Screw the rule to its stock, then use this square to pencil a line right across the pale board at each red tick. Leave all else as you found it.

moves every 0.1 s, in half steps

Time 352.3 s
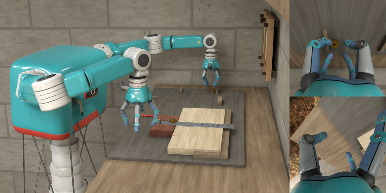C516 R494623598500600500600500492070t500458623i596500608m500542623r404500609e432585563 L578645794500600501417501444042t500528623i528500623m500472623r472500623e508596811

hold
hold
L496508502
L496520502
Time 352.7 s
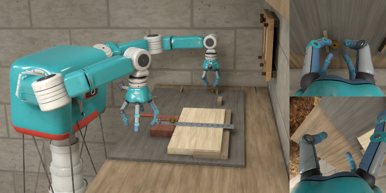C516 R494623598500600500600500492070t500458623i596500608m500542623r404500609e432585563 L578647794500600501417501444042t500528623i528500623m500472623r472500623e508597811

L498524502
L498522500
L498518500
L498512500
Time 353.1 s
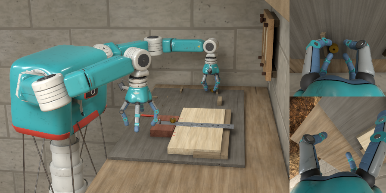C516 R494623598500600500600500492070t500458623i596500608m500542623r404500609e432585563 L578651794500600501417501444042t500528623i528500623m500472623r472500623e508599811

L498506500
hold
hold
hold
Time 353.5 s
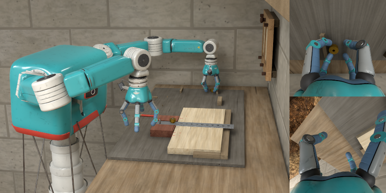C516 R494623598500600500600500492070t500458623i596500608m500542623r404500609e432585563 L578652794500600501417501444042t500528623i528500623m500472623r472500623e508599811

L500498500t500492500i493500500m500508500r507500500
Lt500488500i489500500m500511500r511500500
L502496500t500488500i489500500m500512500r511500500
L502496500t500495500i497500500m500501500r511500500
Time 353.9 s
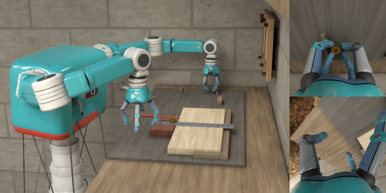C516 R494623598500600500600500492070t500458623i596500608m500542623r404500609e432585563 L579652794500600501417501444022t500516623i520500624m500480624r482500623e509599811

Lt500495500i503500500m500497499r504500500
Lt500497500r504500500
Lt500489494i481500492m500520491r514500492
Lt500482488i468500482m500533482r526500482
